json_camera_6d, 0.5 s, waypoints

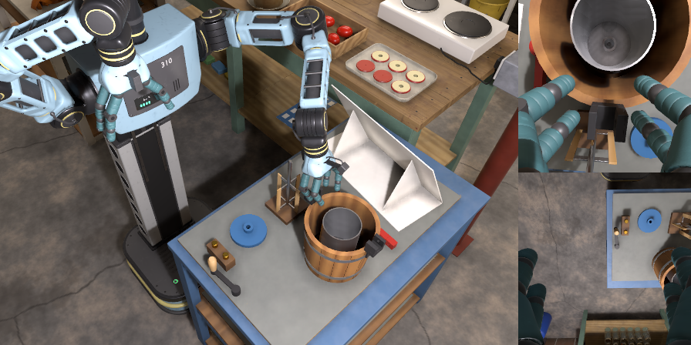R -239 -113 882, 0 63 77, 75 -51 42, 112, tips 19 -66 131, 19 66 131, -19 66 131, -19 -66 131. L 169 50 1202, 21 76 61, -70 56 -45, 50, tips 19 33 131, 19 -33 132, -19 -32 131, -19 34 132. Base. Camera 1199, 0 -64 -77
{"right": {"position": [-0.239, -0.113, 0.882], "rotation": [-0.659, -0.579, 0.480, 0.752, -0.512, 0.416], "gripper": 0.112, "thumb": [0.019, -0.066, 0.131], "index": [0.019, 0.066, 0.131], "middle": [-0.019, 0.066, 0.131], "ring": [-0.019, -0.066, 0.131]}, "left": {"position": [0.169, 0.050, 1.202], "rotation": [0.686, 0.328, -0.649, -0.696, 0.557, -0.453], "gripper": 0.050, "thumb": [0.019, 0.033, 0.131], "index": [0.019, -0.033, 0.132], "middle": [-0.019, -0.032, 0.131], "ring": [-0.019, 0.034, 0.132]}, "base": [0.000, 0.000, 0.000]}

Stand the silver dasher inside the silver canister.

{"right": {"position": [-0.239, -0.113, 0.882], "rotation": [-0.659, -0.578, 0.481, 0.752, -0.512, 0.416], "gripper": 0.112, "thumb": [0.019, -0.066, 0.131], "index": [0.019, 0.066, 0.131], "middle": [-0.019, 0.066, 0.131], "ring": [-0.019, -0.066, 0.131]}, "left": {"position": [0.082, -0.046, 1.257], "rotation": [0.773, 0.199, -0.603, -0.570, 0.635, -0.521], "gripper": 0.027, "thumb": [0.019, 0.023, 0.131], "index": [0.019, -0.022, 0.131], "middle": [-0.019, -0.021, 0.131], "ring": [-0.019, 0.022, 0.132]}, "base": [0.000, 0.000, 0.000]}
